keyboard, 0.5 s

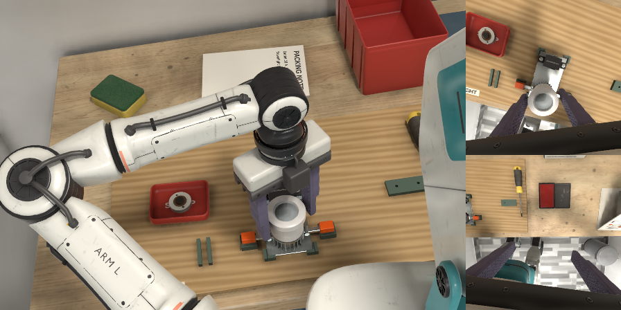R 368 608 493, 0 100 0, 100 0 -6, 128. L -4 800 532, 0 100 0, 86 0 50, 72. Camera 871, -8 77 64, 99 11 0

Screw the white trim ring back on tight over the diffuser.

L> r1 q57
